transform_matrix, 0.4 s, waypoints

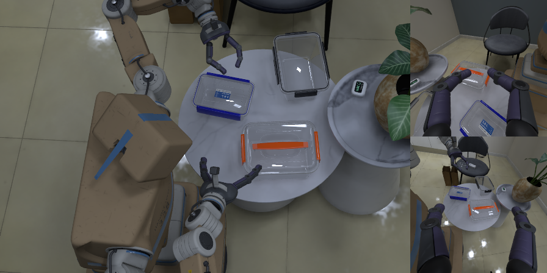R 295 46 492, 19 85 -50, 98 -14 14, 126, tips 0 -74 146, 0 74 147. L 267 428 357, 47 -81 -35, -87 -49 -4, 30, tips 0 25 146, 0 -22 146. Camera 368 -532 1945, -9 41 -91, 99 8 -6
right matrix: -0.049 0.980 0.192 0.295 0.516 -0.140 0.845 0.046 0.855 0.141 -0.499 0.492; gripper: 0.126; thumb: 0.000 -0.074 0.146; index: 0.000 0.074 0.147
left matrix: 0.136 -0.870 0.474 0.267 -0.325 -0.491 -0.808 0.428 0.936 -0.044 -0.350 0.357; gripper: 0.030; thumb: 0.000 0.025 0.146; index: 0.000 -0.022 0.146

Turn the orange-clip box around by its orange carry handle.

right matrix: -0.050 0.980 0.192 0.295 0.515 -0.140 0.846 0.046 0.856 0.142 -0.497 0.492
left matrix: -0.285 -0.885 0.367 0.299 -0.581 -0.145 -0.801 0.399 0.762 -0.441 -0.473 0.320; gripper: 0.034; thumb: 0.000 0.026 0.146; index: 0.000 -0.025 0.147
